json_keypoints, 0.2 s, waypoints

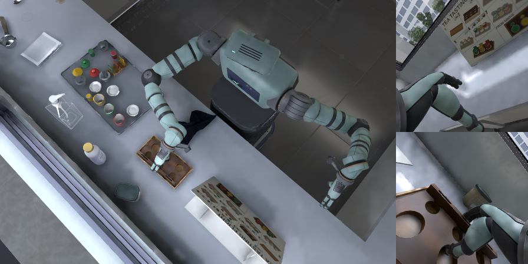R 618 -43 26, 16 -2 -99, 99 4 16, 55, tips 13 4 105, 18 71 105, 3 72 105. L 253 563 144, 0 -1 -100, -94 -34 0, 81, tips 13 10 103, 18 -89 104, 3 -89 105. Base. Camera 781 306 1479, -26 -22 -94, -68 73 2
{"right": {"points": [599.2, -41.1, 144.0, 581.1, -44.8, 19.7, 655.1, -42.0, 31.4], "thumb": [12.8, 4.1, 104.6], "index": [17.9, 71.5, 105.3], "middle": [3.3, 71.8, 105.3]}, "left": {"points": [252.8, 564.1, 264.4, 205.8, 546.4, 144.3, 300.5, 580.4, 144.4], "thumb": [12.7, 10.3, 103.3], "index": [17.8, -89.0, 104.3], "middle": [3.5, -89.5, 105.3]}, "base": [0.0, 0.0, 0.000]}

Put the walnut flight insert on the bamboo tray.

{"right": {"points": [598.4, -40.7, 157.3, 578.4, -44.4, 32.7, 656.1, -41.5, 45.0], "thumb": [12.7, 2.1, 104.6], "index": [17.9, 74.5, 105.3], "middle": [3.3, 74.1, 105.3]}, "left": {"points": [252.5, 563.9, 264.6, 205.6, 546.2, 144.6, 300.2, 580.2, 144.7]}, "base": [0.0, 0.1, 0.000]}
